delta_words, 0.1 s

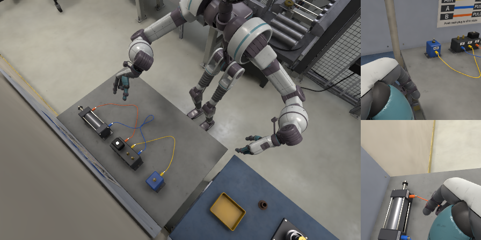R -303 1002 648, -25 65 -72, -66 42 62, 64, tips 24 1 153, 21 116 154, 9 55 92. L 405 1074 379, -36 86 36, 71 0 70, 50, tips 21 -10 153, 22 -106 154, 8 -55 93. Base. Camera 2110, 4 90 44, 100 -5 0

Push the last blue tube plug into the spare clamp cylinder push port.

R right 1 open 15t498489500i500510500m500500500 L right 0 tipaway 0 open 1t500500500i499500500m500500500 B500500500
